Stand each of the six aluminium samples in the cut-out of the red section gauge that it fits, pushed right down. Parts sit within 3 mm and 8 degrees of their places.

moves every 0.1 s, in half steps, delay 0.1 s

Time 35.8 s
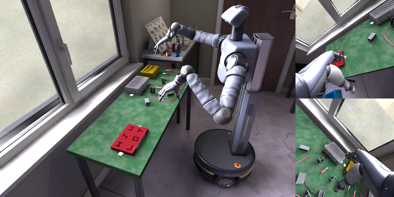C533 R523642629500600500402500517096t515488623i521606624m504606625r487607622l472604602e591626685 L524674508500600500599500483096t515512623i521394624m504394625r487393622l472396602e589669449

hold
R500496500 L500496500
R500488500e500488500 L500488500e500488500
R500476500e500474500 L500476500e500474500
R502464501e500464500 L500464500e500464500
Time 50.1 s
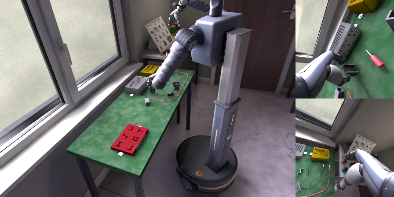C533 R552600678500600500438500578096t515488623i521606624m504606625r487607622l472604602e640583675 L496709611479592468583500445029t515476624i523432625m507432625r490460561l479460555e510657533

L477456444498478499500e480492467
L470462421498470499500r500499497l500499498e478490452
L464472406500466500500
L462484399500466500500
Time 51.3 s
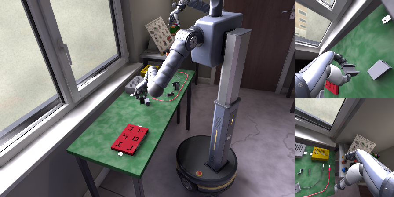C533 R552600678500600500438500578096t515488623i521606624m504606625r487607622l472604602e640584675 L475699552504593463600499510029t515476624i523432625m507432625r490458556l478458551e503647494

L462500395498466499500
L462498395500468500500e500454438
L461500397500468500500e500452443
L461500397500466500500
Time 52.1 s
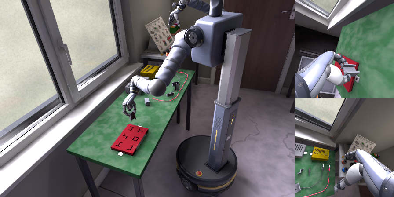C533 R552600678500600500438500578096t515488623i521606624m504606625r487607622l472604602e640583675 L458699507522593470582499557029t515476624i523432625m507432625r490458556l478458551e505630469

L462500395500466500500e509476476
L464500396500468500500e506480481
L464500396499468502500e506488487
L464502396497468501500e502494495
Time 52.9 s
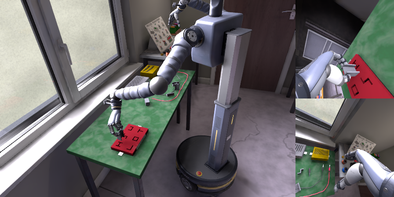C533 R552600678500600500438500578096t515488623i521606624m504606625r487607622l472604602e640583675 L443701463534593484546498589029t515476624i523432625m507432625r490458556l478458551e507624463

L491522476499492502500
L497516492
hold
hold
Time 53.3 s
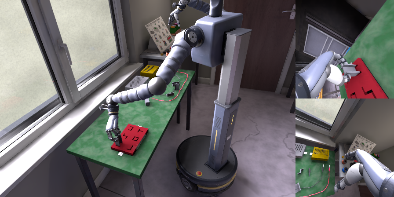C533 R552600678500600500438500578096t515488623i521606624m504606625r487607622l472604602e640584675 L441704458535593486541499591029t515476624i523432625m507432625r490458556l478458551e505626465

hold
L499504502496502498500t500485496r500499500
L498508504496502500500
L498508504497502501500
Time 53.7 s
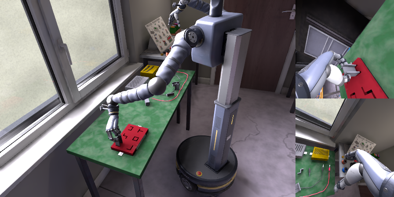C533 R552600678500600500438500578096t515488623i521606624m504606625r487607622l472604602e640584675 L441705459535592484542500591029t515476624i523432625m507432625r490457556l478458551e505626466

L499508502
L500510500
L503512499
hold
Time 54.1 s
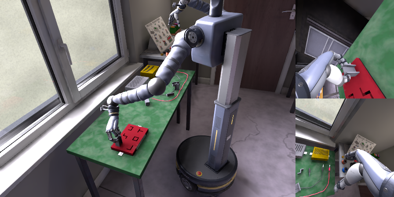C533 R552600678500600500438500578096t515488623i521606624m504606625r487607622l472604602e640583675 L440707459534592483542501591029t514477624i523432625m506432625r490457556l478458551e505627467

hold
hold
L500508500t502478494i499511497m499511496
L500514500500498500500t502476494i499512497m499512496
L500516500
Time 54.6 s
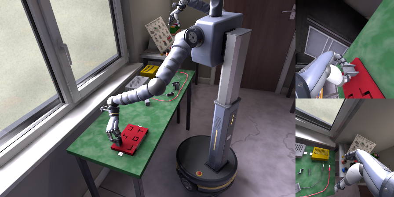C533 R552600678500600500438500578096t515488623i521606624m504606625r487607622l472604602e640584675 L440708459534592483542501591029t514476624i523432625m506432625r490457556l478458551e505628468

L500518500
L500520500
L500518500500498500500
L502514501t504476493
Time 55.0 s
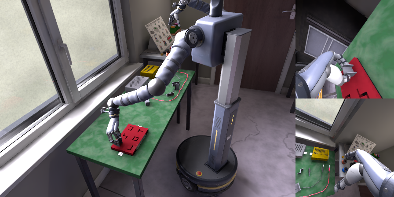C533 R552600678500600500438500578096t515488623i521606624m504606625r487607622l472604602e640584675 L440710459534592483542501591029t514476624i524433625m506432625r490457556l478458551e504630470

hold
hold
L503510499t504482496i499509498m500509497
L503506499t501494499i500503499m500503499
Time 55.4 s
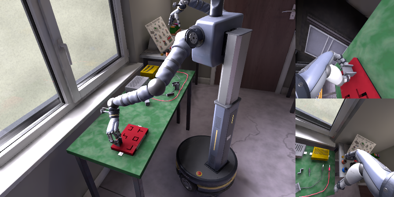C533 R553600678500600500438500578096t515488623i521606624m504606625r487607622l472604602e640584675 L440710459534592483541502591029t513476624i523433625m506432625r490457556l478458551e504630470

L502504501t500501500i500499500m500499500
L502500501501500498500t500502500i500498500m500498500
L502494501t500503500i500497500m500497500
L500484500t500504500i500496500m500496500
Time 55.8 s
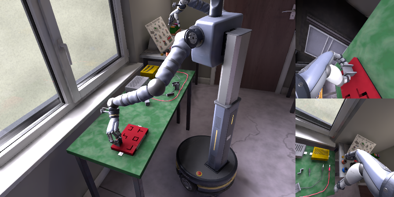C533 R552600678500600500438500578096t515488623i521606624m504606625r487607622l472604602e640584675 L440710459535592483541501591033t513478624i524430625m506430625r490457556l478458551e504630470

L500462500t501505500i500493500m500493500r500502503l501502502
L500450500m500495500r500502506l500501503
L500466500r500502506l501502505
L500488500t501501500i500499500r500500502l500501503
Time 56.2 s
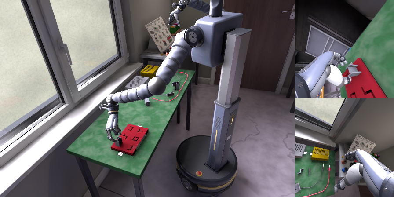C533 R552600678500600500438500578096t515488623i521606624m504606625r487607622l472604602e640583675 L440703459535592483541501591045t514483624i524423625m506423625r490459560l478459553e505626466

Lr500500502l501502503
Lr500500502l501501503
L500498500t500504500i500496500m500496500
L505482504502502501500r500500502l500500502e501484487
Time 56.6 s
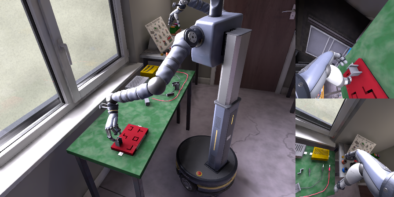C533 R552600678500600500438500578096t515488623i521606624m504606625r487607622l472604602e640583675 L440702459535592483541501591045t515483624i524423625m506423625r490459563l479461557e505626466

L509468515503504503500r500500502
L520478542505510509500
L532496570507518514500
L541506589511524520500
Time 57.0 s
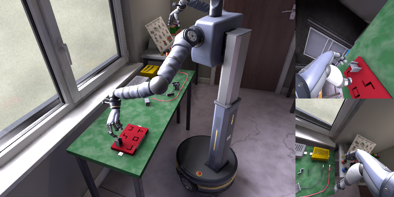C533 R552600678500600500438500578096t515488623i521606624m504606625r487607622l472604602e640584675 L443698466529594484546501589053t514487624i524419625m506419625r490459566l479461559e507623462

L543508599512526521500
L542508601515526520500e534512489
L543508599516526518500e530512492
L544510597517526516500e528516495
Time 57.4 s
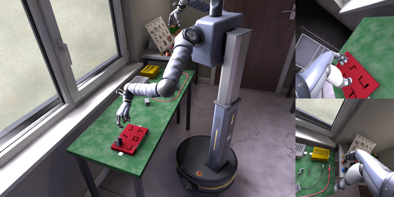C533 R552600678500600500438500578096t515488623i521606624m504606625r487607622l472604602e640583675 L452699487512599489563502578053t514487624i524419625m506419625r490459566l479461559e516626458

L543512599519526517500e526520501
L543510599519526515500e523520504
L543510599519526515500e522522505
L542510596519526515500e518524508
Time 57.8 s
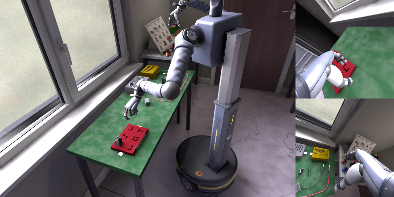C533 R552600678500600500438500578096t515488623i521606624m504606625r487607622l472604602e640583675 L461702509498600501577501564053t514487624i524419625m506419625r490459566l479461559e522630458

L542510596520526514500e519526511
L541510598523526513500e520528514
L541510598524526511500e519530515
L540512595522526510500e518532519
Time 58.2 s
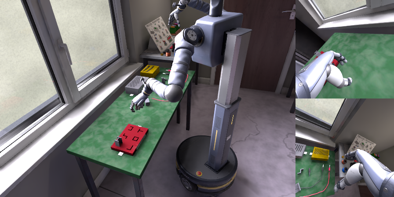C533 R552600678500600500438500578096t515488623i521606624m504606625r487607622l472604602e640583675 L470704531490598518588501548053t514487624i524419625m506419625r490459566l479461559e526636461

L540512595522526510500e517532521
L540510595524528509500e516530523
L538510594525526507500e516530523
L535510586522524505500e513528526
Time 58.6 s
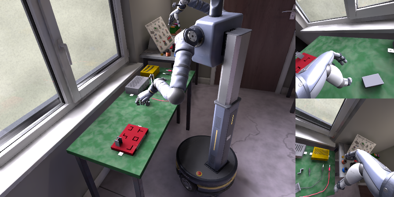C533 R552600678500600500438500578096t515488623i521606624m504606625r487607622l472604602e640583675 L479706552489592536596500530053t514487624i524419625m506419625r490459566l479461559e529643466

L530510573518520504500e509524524
L521518549514514502500
L512524527508508502500
L504518511
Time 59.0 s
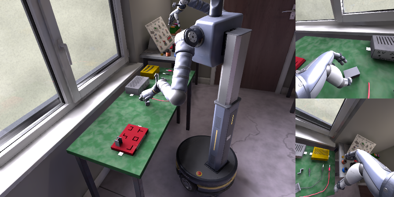C533 R552600678500600500438500578096t515488623i521606624m504606625r487607622l472604602e640583675 L485709567492587548599500517053t514487624i524419625m506419625r490459566l479461559e532648471

L501506503
hold
hold
L498516499501502498500t501494500i500505500m500505500
L498530499
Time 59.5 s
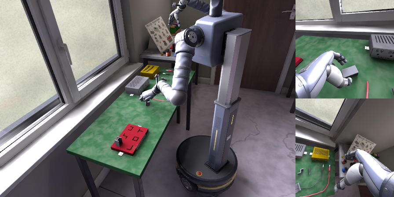C533 R552600678500600500438500578096t515488623i521606624m504606625r487607622l472604602e640583675 L485711568492587549599500516053t514487624i524419625m506419625r490459566l479461559e533650472

L498534499i500505500m500505500
L498532499t500496500i500505500m500505500
L500524500t500496500i500505500m500505500
L500514500i500505500m500505500
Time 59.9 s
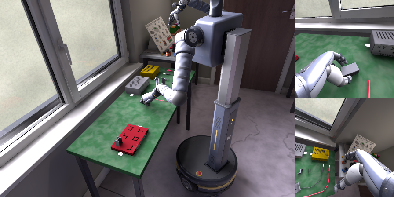C533 R552600678500600500438500578096t515488623i521606624m504606625r487607622l472604602e640583675 L484717568493587549599499515041t515481624i524425625m506425625r490459566l479461559e534651474

L501506498t500496500i500505500m500505500
L501502498t500496500i500505500m500505500e496498498
Lt500496500i500505500m500505500e496498498
Lt499500500i500501500m500501500
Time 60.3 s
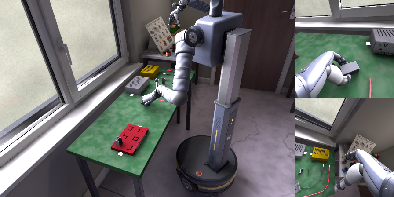C533 R552600678500600500438500578096t515488623i521606624m504606625r487607622l472604602e640583675 L485719568493587549599499515031t515477624i524431626m506431625r490459566l479461559e535652474

Lt500494499i500503499m500502499
Lt501487497i499505498m500505498r500500497l500499498
Lt501483496i499507498m500507497l501500497
Lr500500497l501499497
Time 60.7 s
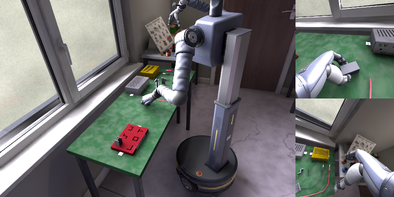C533 R552600678500600500438500578096t515488623i521606624m504606625r487607622l472604602e640583675 L485719568493587549599499515029t515476624i524433625m506433625r490459565l479461559e534652474

L500496500i499508498m500508497r500500497l501499498
L498484499r500500497l501500498
L498468495496502500500r500500497l500500498
L495454482487504499500e463472479
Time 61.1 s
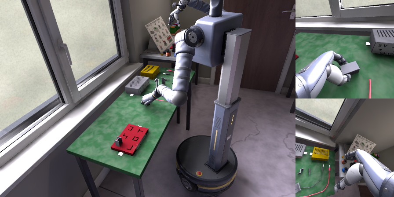C533 R552600678500600500438500578096t515488623i521606624m504606625r487607622l472604602e640583675 L485718568493587549599499515027t515476624i524433625m506433625r490459561l479460555e534651474

L492446470477508496500r500499497l500500498
L490444458471510496500
L490446449467512496500t502484496l500499498
L489454442464514497500r499499498
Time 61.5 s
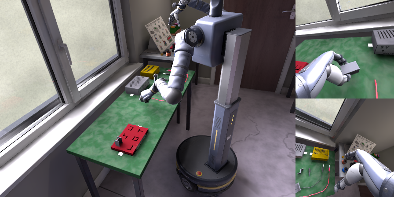C533 R552600678500600500438500578096t515488623i521606624m504606625r487607622l472604602e640583675 L483707561496593536599500510027t515476624i524433625m506433625r490459558l479460553e524644469

L486466439463514499500
L487480432463512499500e449438481
L487488428463512499500r500499499l500499499e453436483
L484494424464512501500e461438484
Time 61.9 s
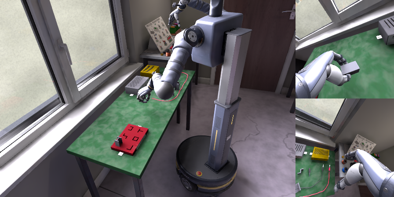C533 R552600678500600500438500578096t515488623i521606624m504606625r487607622l472604602e640583675 L481700546500600510600500501027t516475624i524433625m506433625r490458556l478459551e513631464

L485498423464512501500
L487500422464512501500
L486502421463512503500
L487502422465512504500
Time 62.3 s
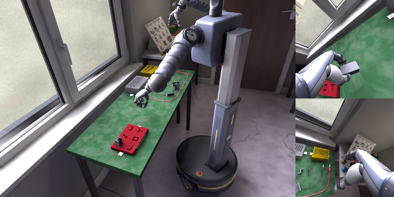C533 R552600678500600500438500578096t515488623i521606624m504606625r487607622l472604602e640583675 L477699529499599483600500491027t516475624i524433625m506433625r490457556l478458551e505617461

L487502422464512506500e472454503
L487502422464514506500e473456505
L486502421464514506500e480464504
L486502421464512508500e485474504
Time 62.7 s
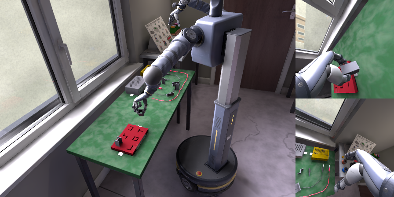C533 R552600678500600500438500578096t515488623i521606624m504606625r487607622l472604602e640583675 L474699513493592461599500483027t516475624i524433625m506433625r490457556l478458551e500607461

L487502422465512508500
L488504420465512508500
L488506420465512510500
L489510423466512511500
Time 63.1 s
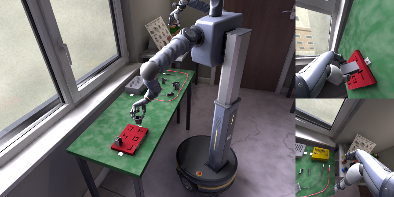C533 R552600678500600500438500578096t515488623i521606624m504606625r487607622l472604602e640583675 L471699495484578440596500473027t516475624i524433625m506433625r490457556l478458551e497602461

L490512425468512512500
L491516432471510511500
L493520444476508509500
L495524463484506506500
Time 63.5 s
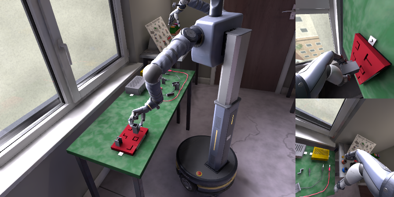C533 R552600678500600500438500578096t515488623i521606624m504606625r487607622l472604602e640583675 L467702475471557423593500464027t516475624i524433625m506433625r490457556l478458551e501606459

L498526479492504503500
L501518494
hold
L499500502500500500500
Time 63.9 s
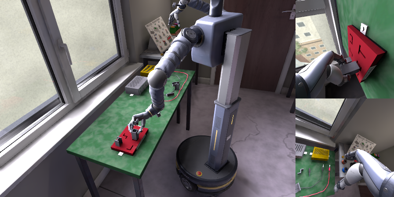C533 R552600678500600500438500578096t515488623i521606624m504606625r487607622l472604602e640583675 L467706470467550420592500461027t516475624i524433625m506433625r490457556l478458551e506612458

hold
hold
L501502498499502497500
L499504497499504497500
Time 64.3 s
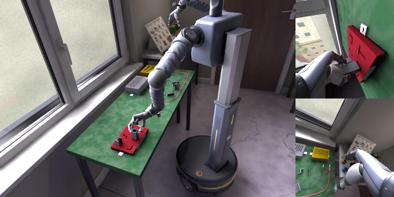C533 R552600678500600500438500578096t515488623i521606624m504606625r487607622l472604602e640583675 L466706470467550420592500461027t516475624i524433625m506433625r490457556l478458551e506612458

L499506497499504497500
L500508500
L500510500
L500512500
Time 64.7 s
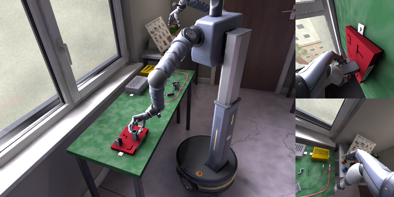C533 R552600678500600500438500578096t515488623i521606624m504606625r487607622l472604602e640583675 L466707470466550421591498459027t516475624i524433625m506433625r490457556l478458551e506612458

hold
hold
hold
L500506500t502478493i499511497m499510496
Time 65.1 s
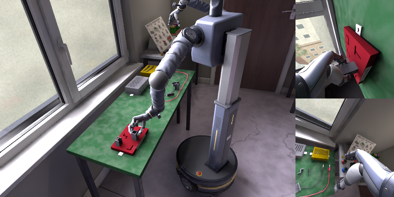C533 R552600678500600500438500578096t515488623i521606624m504606625r487607622l472604602e640583675 L466709470466550420591498459027t516475624i524433625m506433625r490457556l478458551e507614458

L500512500t502476493m499511496
L501516498i499512497
L500516500
L500516500
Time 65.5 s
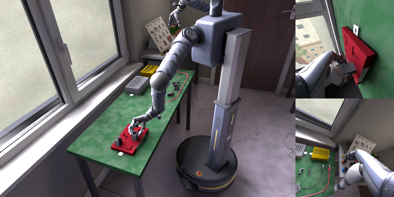C533 R552600678500600500438500578096t515488623i521606624m504606625r487607622l472604602e640583675 L466711470466550420591498459027t515475624i524433625m506433625r490457556l478458551e508615458

L501514498
L503512499
hold
hold
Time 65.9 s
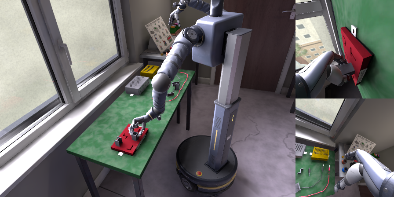C533 R553600678500600500438500578096t515488623i521606624m504606625r487607622l472604602e640583675 L466712470465549420591499459027t514475624i524434625m505434625r490457556l478458551e510618458

L501506498t504481495i499509498m500508497
L501502498t501494499i500503499m500503499
L501502498t500501500i500499500m500499500
L501500498t499502500i500498500m500498500
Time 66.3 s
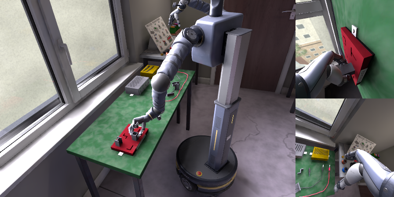C533 R552600678500600500438500578096t515488623i521606624m504606625r487607622l472604602e640584675 L466712470465550420591498459027t514476624i524433625m505433625r490457556l478458551e509617458

L503492499t500503500i500497500m500497500
L503482499t500504500i500496500m500496500
L501466498t501505500i500493500m500493500r500501504l500501504
L500454500m501495500r500501503l500501503
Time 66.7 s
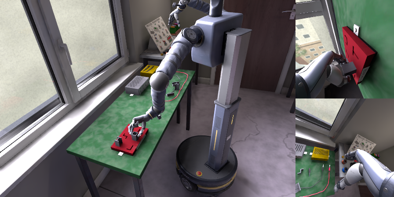C533 R552600678500600500438500578096t515488623i521606624m504606625r487607622l472604602e640583675 L467710470466550421591498459036t514480624i524429625m505429625r490457556l478458551e508615457

L499458502t501502500r500502507l501502505e463454509
L501468503i500499500m501499500r500501504l500500503e462462516
L500482500l500499503e477480512
Lr500500502l500500502e494496504
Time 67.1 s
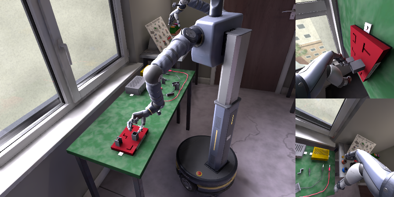C533 R552600678500600500438500578096t515488623i521606624m504606625r487607622l472604602e640583675 L467701470465550421591498459043t515483624i524424625m506424625r490459562l478460556e501606459

Lr500501503
Lr500500502
L501500503t500496500i500504500m500504500r500500502l501501502
L506496516503504499500t500495500i500505500m500505500e488492508
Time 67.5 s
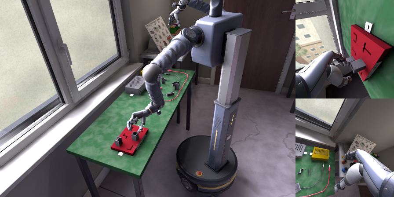C533 R552600678500600500438500578096t515488623i521606624m504606625r487607622l472604602e640584675 L467701470466550421591498459044t515483624i524424625m506424625r490460565l478460558e500605460

L512492532505512498500t500495500i500505500e478486514
L519492555509520495500t500496500i500505500m500505500
L528498574511526494500t500496500i500505500m500505500
L533498587512532492500t500496500
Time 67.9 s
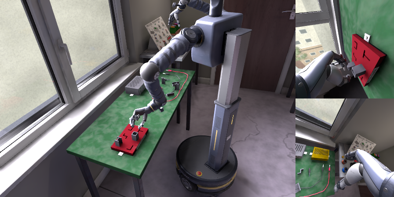C533 R552600678500600500438500578096t515488623i521606624m504606625r487607622l472604602e640583675 L469700479459555427586498449031t515477624i524431625m506431625r490460566l479461559e497603462

L535498593513534491500t500499500i500501500m500501500
L536498595514534489500t501491498i499505499m500504499r500500499l500500499
L536500595514534489500t500497500i500502500m500501500r499500500l501500500
L533500596512536488500t501490498i500505499m500505499r500500498l500500499
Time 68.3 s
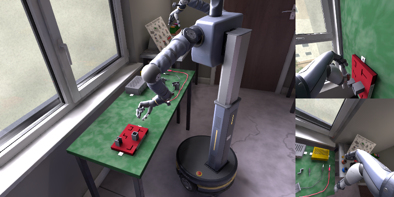C533 R552600678500600500438500578096t515488623i521606624m504606625r487607622l472604602e640583675 L477700500447564445571498429021t516471624i523435625m506435625r490460566l479461559e498606461

L531500596513536486500t499503501i501498501m500498501r500500501l500500501
L533500596511536485500
L533498596509536484500r500500501
L531498596509536484500i500499500m500499500
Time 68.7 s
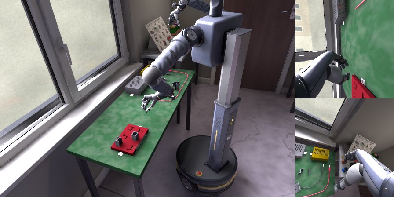C533 R552600678500600500438500578096t515488623i521606624m504606625r487607622l472604602e640583675 L484700522442574466549498413022t515472624i524435626m506434625r490460566l479461560e499609462

L531500596507534484500
L530500597507534484500
L530498597507536484500
L531500596506536483500
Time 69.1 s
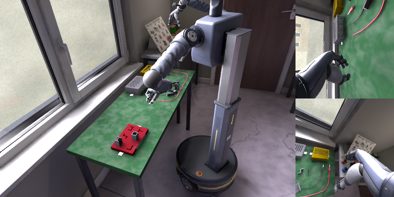C533 R552600678500600500438500578096t515488623i521606624m504606625r487607622l472604602e640583675 L491700544444582485525499403024t515473624i524434626m506434625r490460566l479461560e500615464

L530500597504536482500
L530500597502536481500
L529500599500534480500
L529500599499534482500
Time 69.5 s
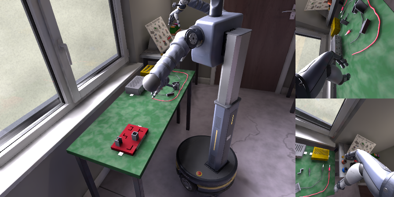C533 R552600678500600500438500578096t515488623i521606624m504606625r487607622l472604602e640583675 L498701565453588500498499400024t515473624i524434626m506434625r490460566l479461560e498623470

L529498599499536482500
L528500598498536481500
L528500598498534481500
L529500599495534482500
